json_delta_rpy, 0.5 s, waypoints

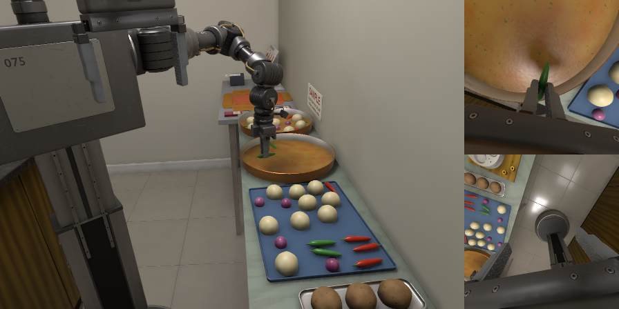R 480 64 487, 0 0 -100, 0 -100 0, 110. L 129 592 85, 1 0 -100, 93 -37 1, 13. Base. Camera 909 -89 578, -74 51 -43, 59 80 -6

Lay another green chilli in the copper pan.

{"right": {"position": {"x": 0.3, "y": 0.0, "z": 0.2}}, "left": {"position": {"x": -68.6, "y": 7.0, "z": -54.6}, "rotation": {"roll": 0.2, "pitch": 0.4, "yaw": 2.6}, "grip": 0.11}, "base": {"forward": -0.2, "left": 0.0, "turn_left": 0.0}}
